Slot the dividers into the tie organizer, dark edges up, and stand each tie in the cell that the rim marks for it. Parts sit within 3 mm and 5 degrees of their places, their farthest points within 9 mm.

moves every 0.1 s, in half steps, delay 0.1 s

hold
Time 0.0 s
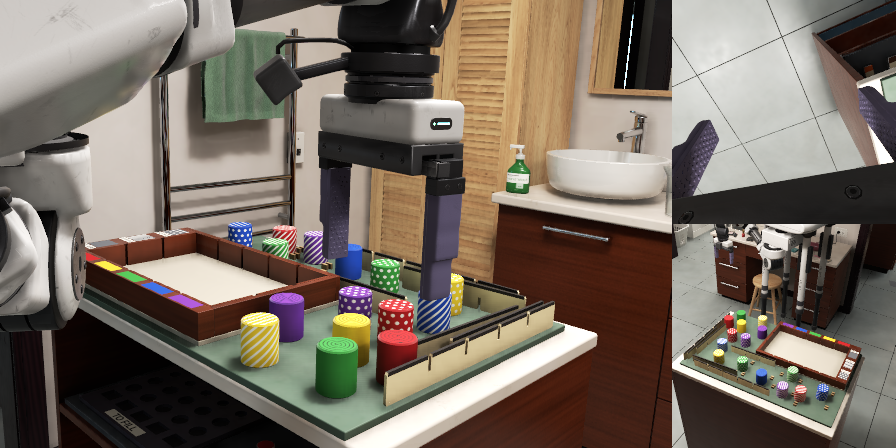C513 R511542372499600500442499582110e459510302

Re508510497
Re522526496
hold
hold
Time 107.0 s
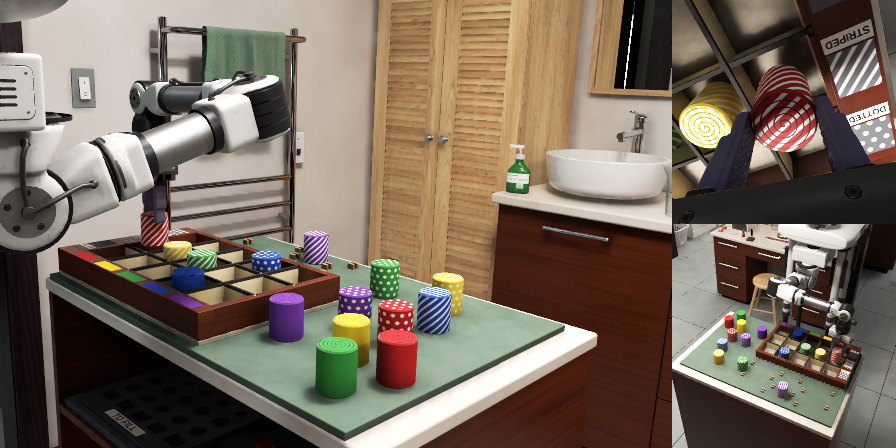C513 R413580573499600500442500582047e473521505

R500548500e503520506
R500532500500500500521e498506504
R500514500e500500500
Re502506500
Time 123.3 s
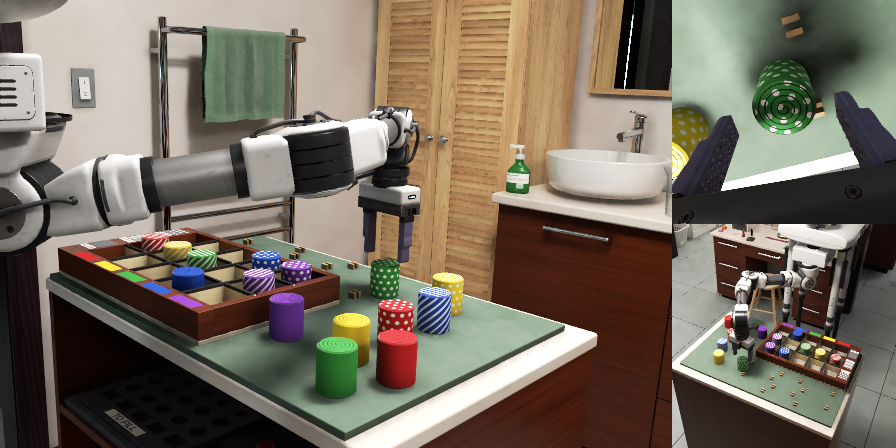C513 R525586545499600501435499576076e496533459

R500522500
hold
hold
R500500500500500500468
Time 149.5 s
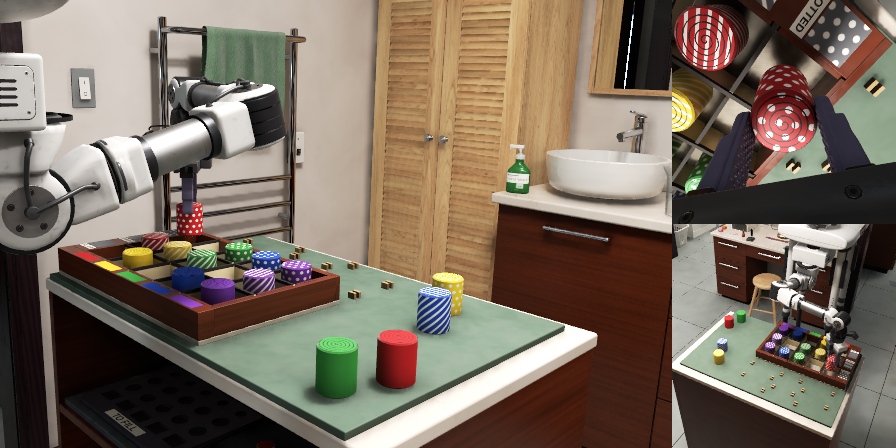C513 R427575588499600500491500600047e470522508

hold
R502514500
R502532500
R502552500
R502558500e506522501
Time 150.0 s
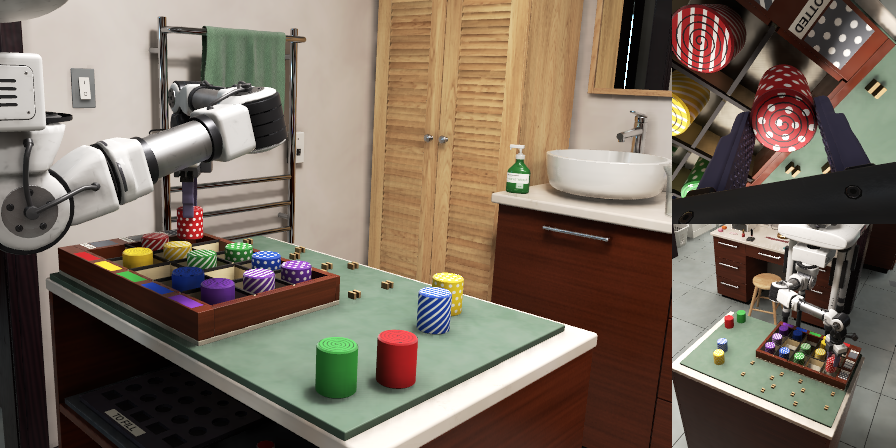C513 R427579588499600500491500600047e471525508

R500548500
R500532500500500500521
hold
R500504500
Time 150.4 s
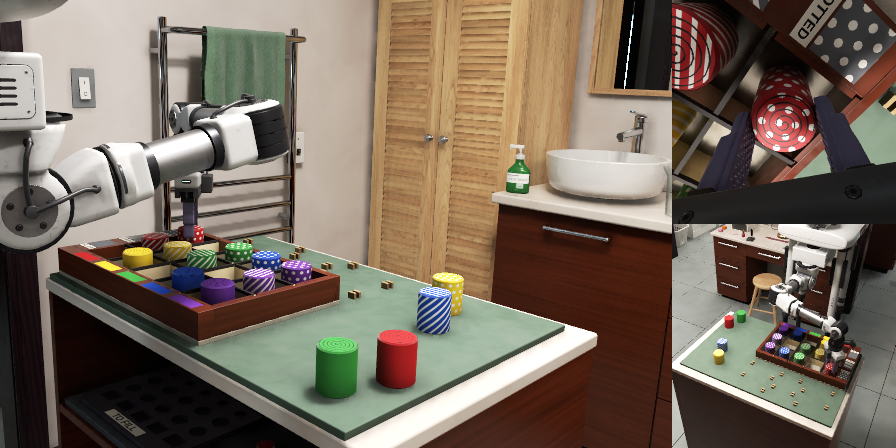C513 R427588588499600500491500600047e472528509

hold
hold
hold
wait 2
R506478495500500500508
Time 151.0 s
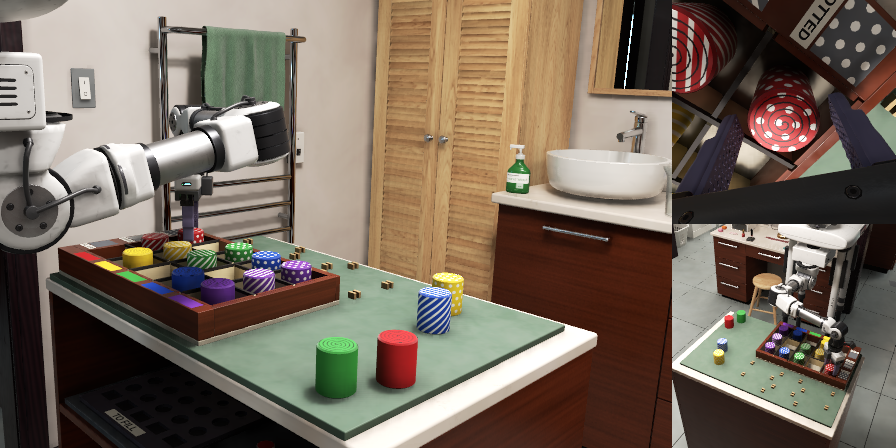C513 R427588588499600500491500600068e472528509

R517458490
R548450475
R577458460500500500500e539474442
R598470450e547480427
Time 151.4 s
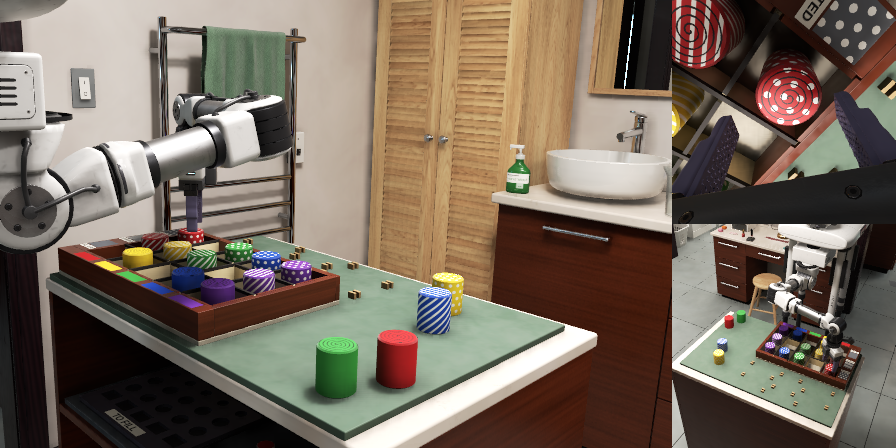C513 R434581585499600500491500600076e477524502

R601482446e547490425
R603494446e545500425
R603498446e541502426
R603502446e535504428
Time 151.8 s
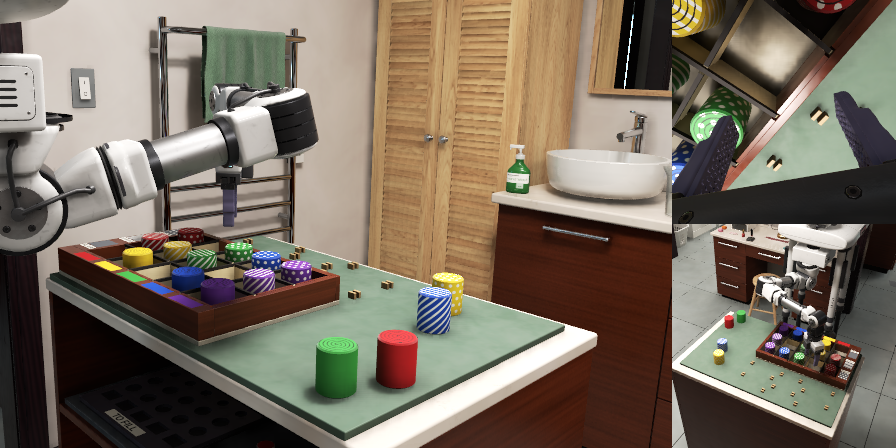C513 R455577574499600501491499600076e486523486

R603500446e531504427
R603500446e525506431
R603500446e522506434
R603502446e518506438
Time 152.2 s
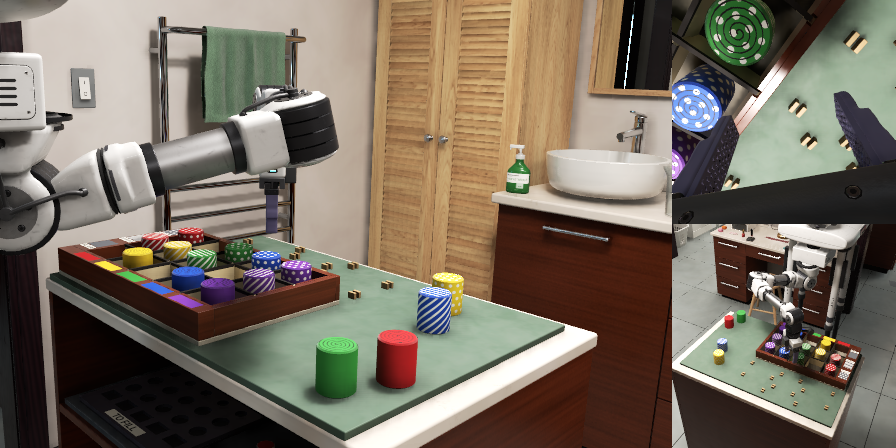C513 R476577563499600501491499600076e492524472

R603500446e514504442
R603500446
R603500446
R603500446e508508455
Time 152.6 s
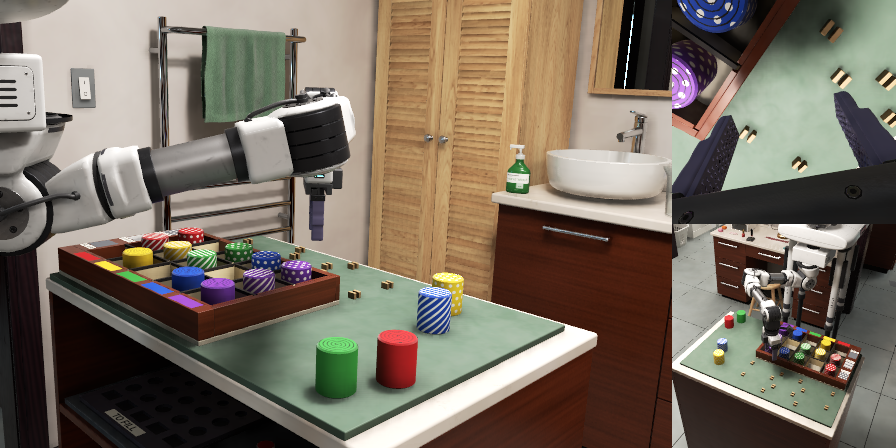C513 R498577552499600501491499600076e495526460

R603500446e504502461
R603500446e503502468
R603500446
R603500446
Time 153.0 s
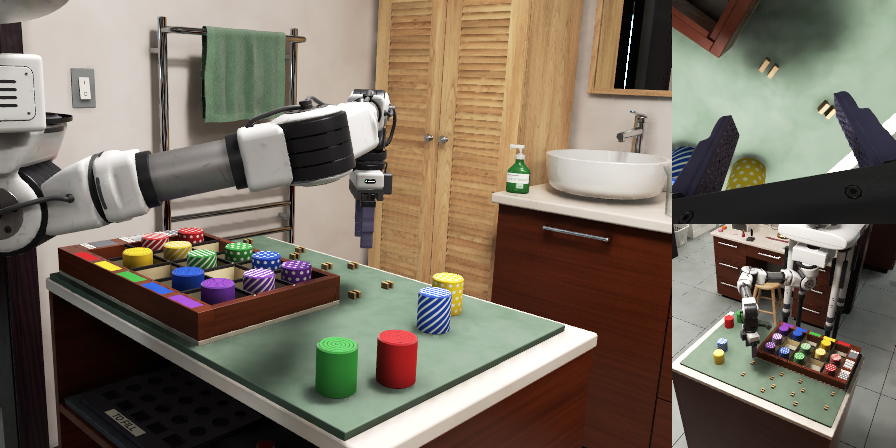C513 R520577542499600501491499600076e496527454

R603502448
R601506446e502506496
R597512448e500506500
R576518458
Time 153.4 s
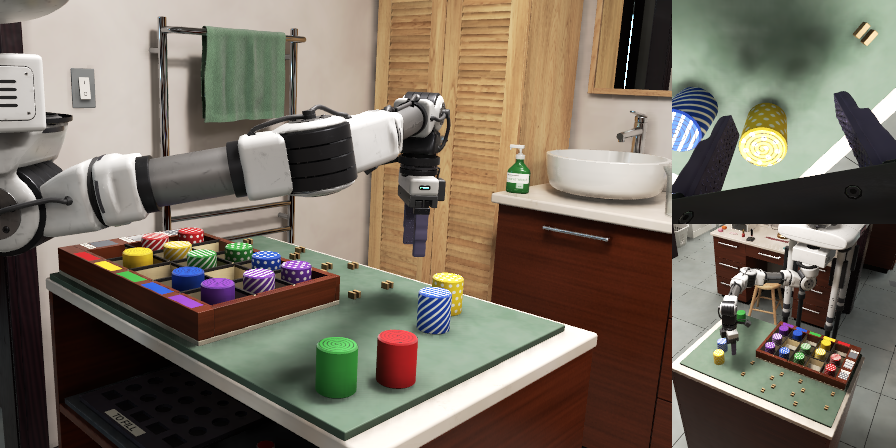C513 R541578531499600501491499600076e496529453

R550524473
R525518490
hold
hold
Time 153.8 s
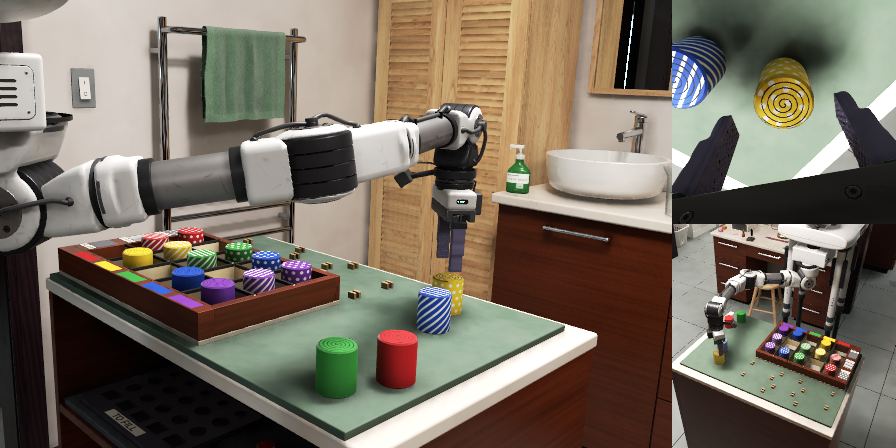C513 R551582526499600501491499600076e497532454

R498500500
R500504500
R500520500
R500536500
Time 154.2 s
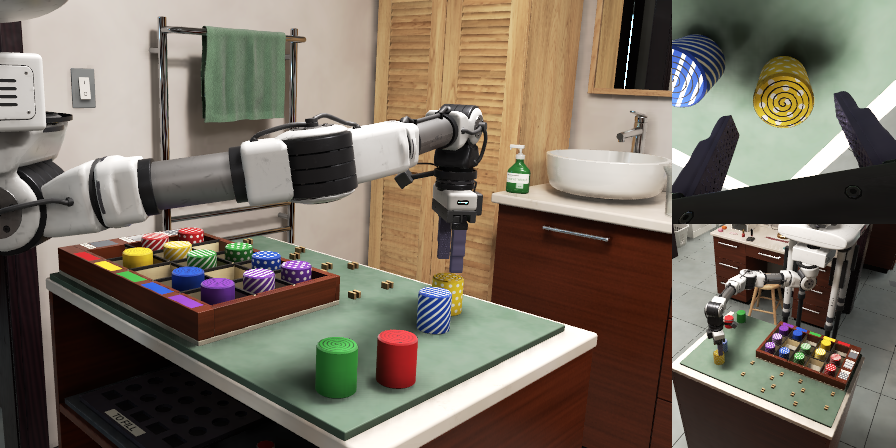C513 R551582526500600501491499600076e497533453

R498542500
R500536500
R500522500
hold
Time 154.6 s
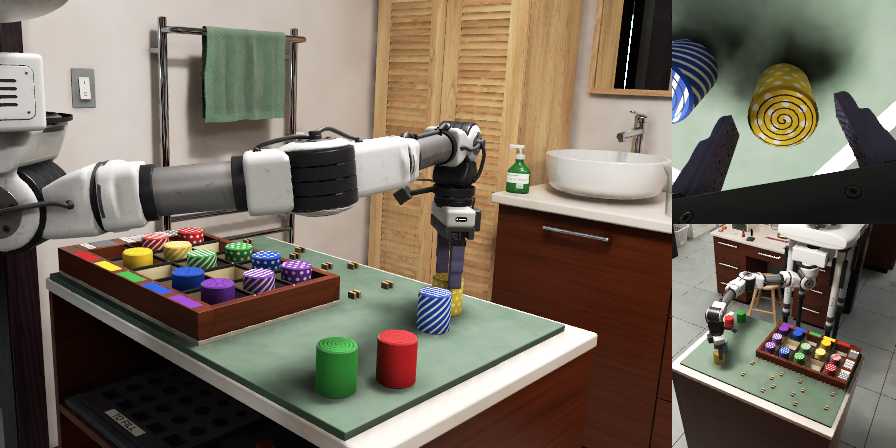C513 R551590526500600501491499600076e497537453

hold
R500498500500500500469
hold
R500500500
hold
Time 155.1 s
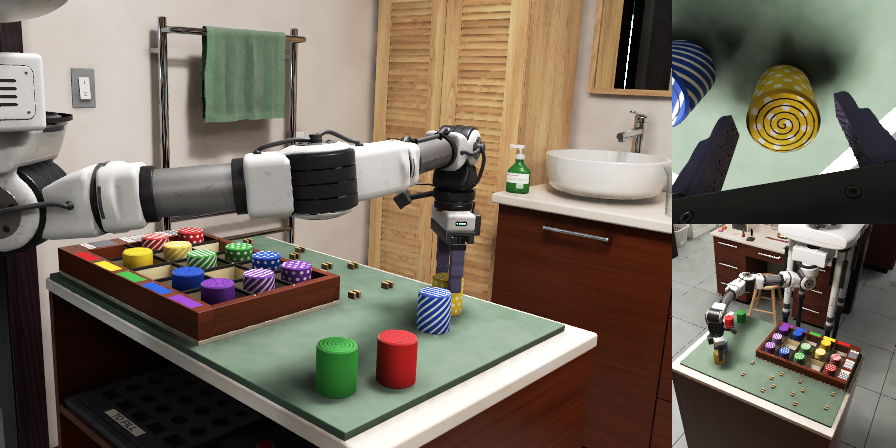C513 R551590526500600501491499600070e497537453

hold
hold
hold
hold
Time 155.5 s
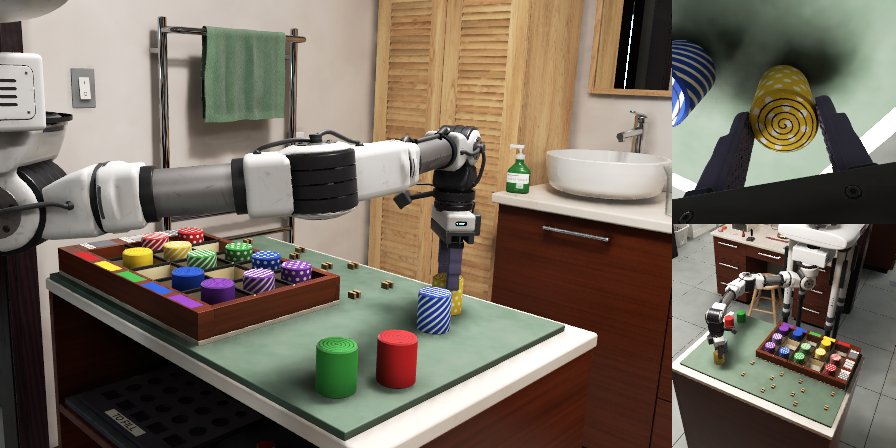C513 R551590526500600501491499600048e497537453

R500496500
R498480500500500500497
R496458502e496474502
R483430508e494458503
R467414515e490452499
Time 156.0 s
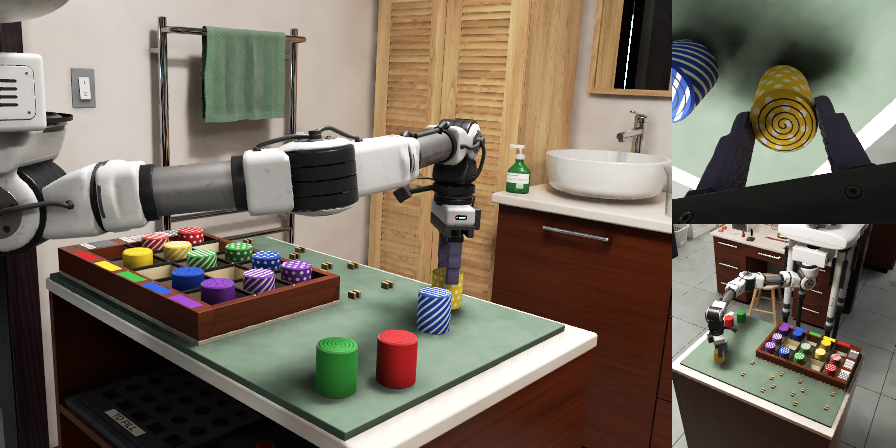C513 R550585527500600501491499600047e497532453

R442420526e491458495
R423440534e493468495
R412462541e493474495
R406478543e494478499
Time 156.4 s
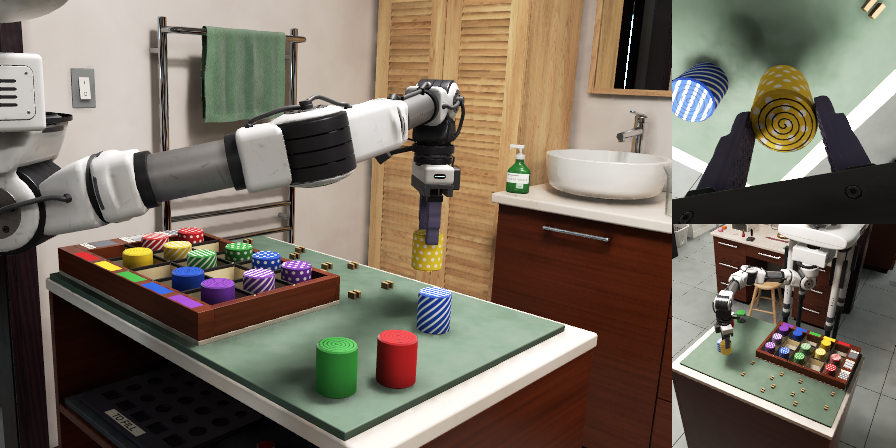C513 R537570532500600501491499600047e495524452

R402490546
R400498546
R400500546e498494516
R400500546e496490520
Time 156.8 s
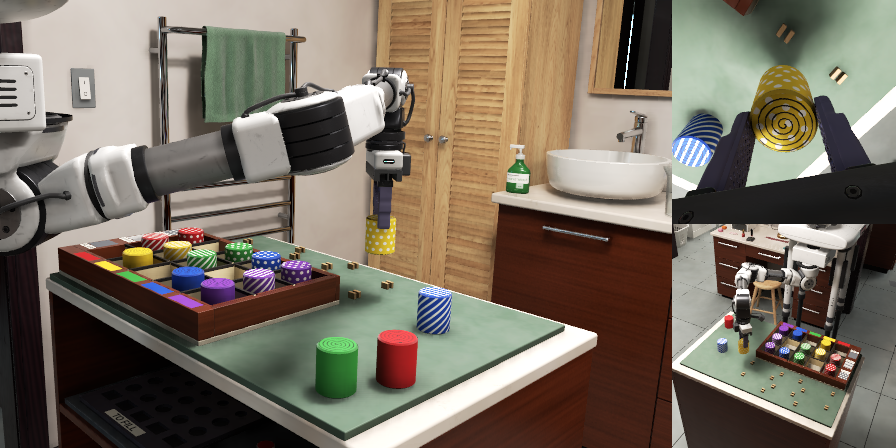C513 R516568541500600501491499600047e495522454

R400500546e495488527
R400500546e493490535
R402500546e492490541
R402500546e492494541
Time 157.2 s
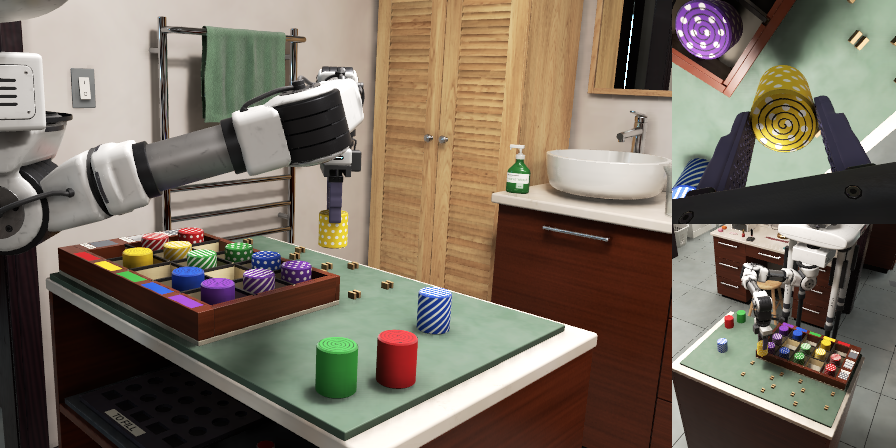C513 R496568550500600500491500600047e493520461

R400498546e489492547
R400498546e487492552
R400500546e483492556
R400500546e482492558
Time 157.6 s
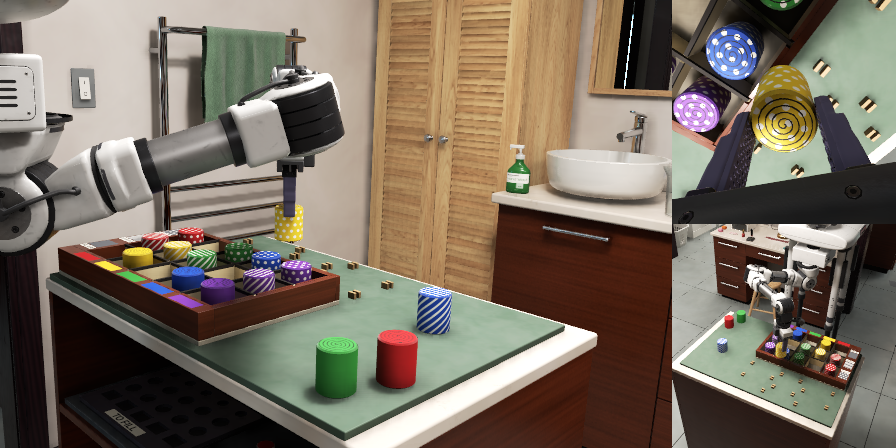C513 R475568559499600500491500600047e490518471

R402502546e478492560
R402502546e474494563
R402512546e472500565
R408520543e472506563
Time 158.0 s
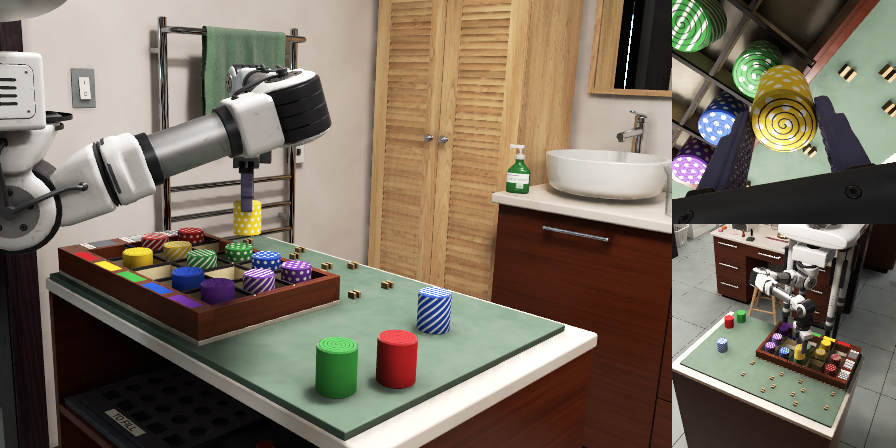C513 R454569568499600500491500600047e485517485

R433528531e480508544
R462532518
R485522508
hold
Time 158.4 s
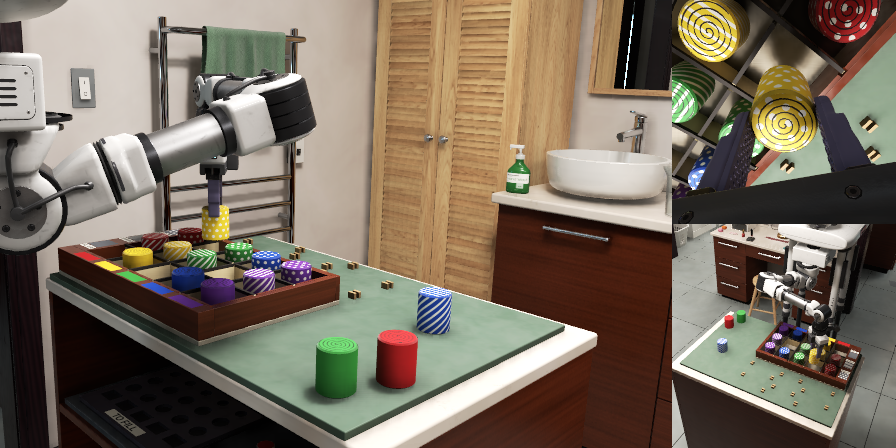C513 R442575573499600500491500600047e482519492

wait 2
R500500500
R500502500
R500516500
R500532500
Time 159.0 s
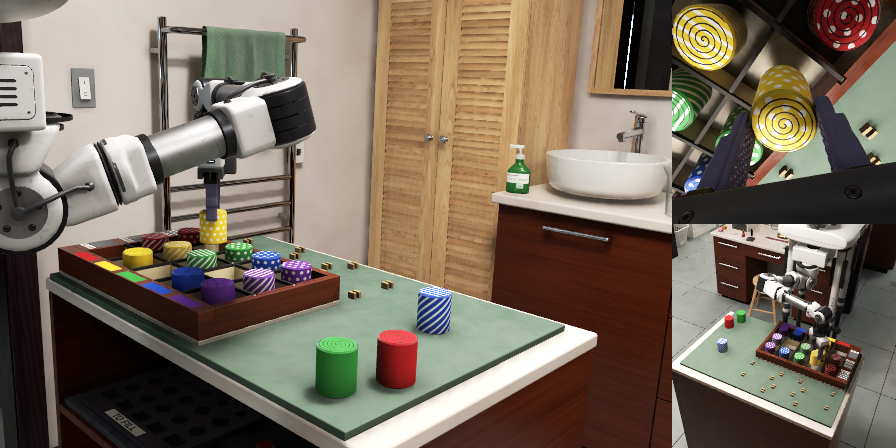C513 R442575573499600500491500600047e482520492

R502550500
R500558500
R500550500e504518502
R500532500500500500521
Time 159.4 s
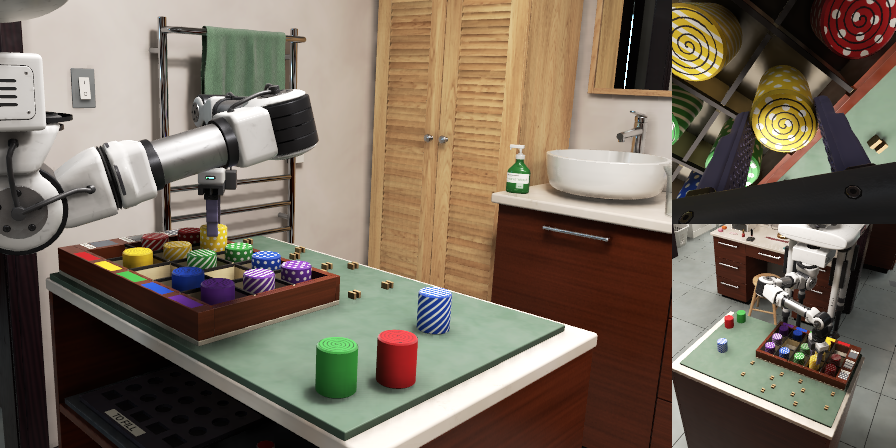C513 R442586573499600500491500600047e483525493

R500514500
R500504500
hold
hold
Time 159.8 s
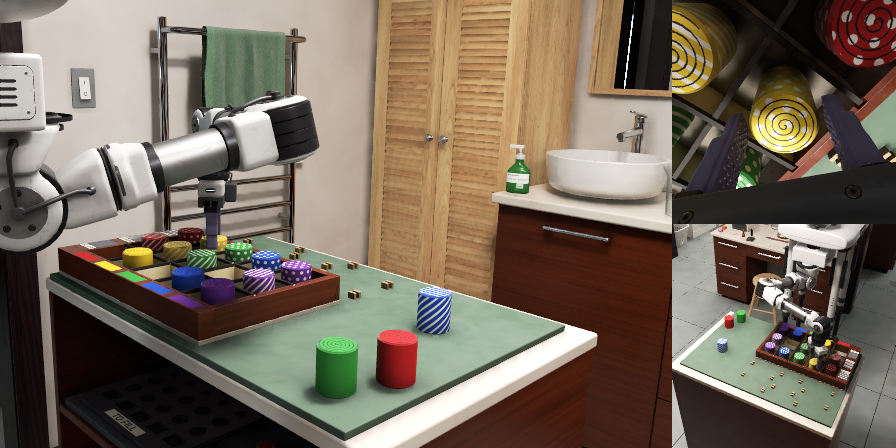C513 R442589574499600500491500600068e483525493

hold
hold
hold
R504480498500500500508
R515460490
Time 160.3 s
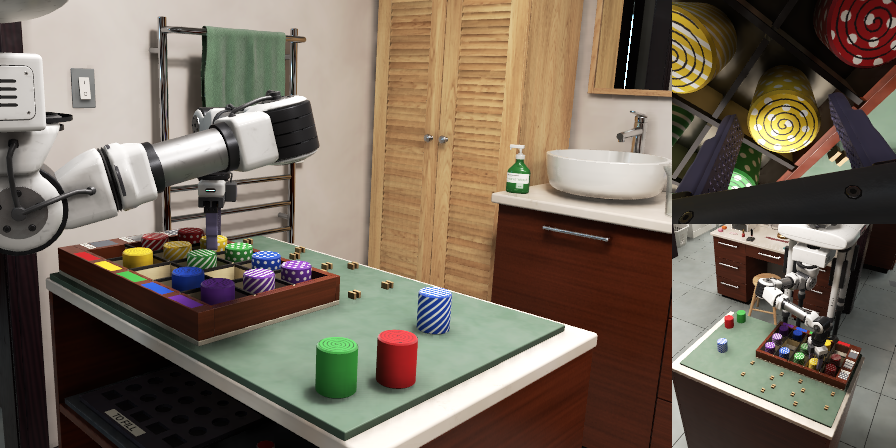C513 R442587573499600500491500600068e483525492

R541450470
R568456451e527478431
R585470440e532482417
R590482437e530492415
